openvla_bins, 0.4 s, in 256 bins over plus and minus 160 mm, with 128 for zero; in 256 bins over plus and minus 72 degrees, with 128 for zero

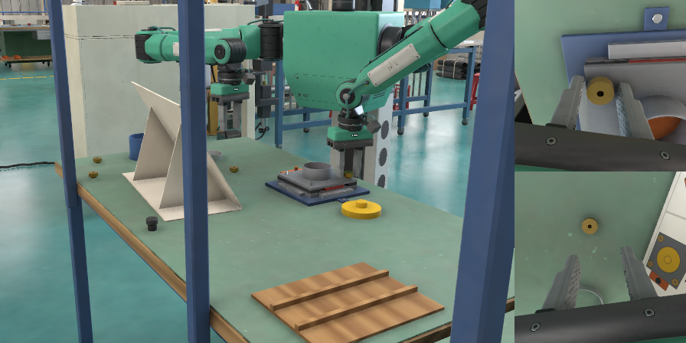R -78 -131 1669, -1 96 27, -68 19 -71, 42. L 238 2 1535, -1 95 31, -95 9 -30, 34. Base. Camera 1262, 1 -96 -28

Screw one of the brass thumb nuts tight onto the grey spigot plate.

128 128 128 128 128 128 97 128 128 128 128 42 101 80 128 128 128
